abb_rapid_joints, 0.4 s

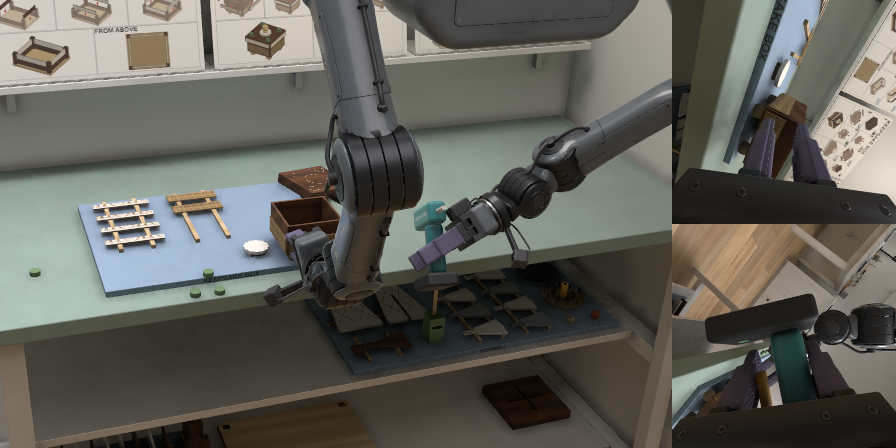R joints 3 41 -74 99 -24 11 42, 119 21 864, -13 91 -38, -78 15 61, 51. L joints -45 0 -9 89 8 35 -78, 250 189 845, 98 -2 -19, 19 22 96, 24. Torso joints 665. Base. Camera -1166 676 1630, 83 -33 -44, -35 -94 4
T_ROB_R: MoveAbsJ [3.3,41.3,-73.8,98.6,-24.2,10.8,42.2], vmax, fine, tool0;
T_ROB_R: g_MoveTo 51.5;
T_ROB_L: MoveAbsJ [-45.0,0.0,-9.3,88.6,8.0,35.1,-77.7], vmax, fine, tool0;
T_ROB_L: g_MoveTo 23.9;
Set_torso [665.1];
Set_base [0.0,0.0,0.0];

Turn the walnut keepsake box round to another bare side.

T_ROB_R: MoveAbsJ [3.3,41.3,-73.8,98.8,-24.2,10.7,42.3], vmax, fine, tool0;
T_ROB_R: g_MoveTo 50.4;
T_ROB_L: MoveAbsJ [-51.9,1.3,-2.8,111.8,-1.5,-2.3,-58.3], vmax, fine, tool0;
T_ROB_L: g_MoveTo 23.8;
Set_base [0.0,-0.2,0.0];
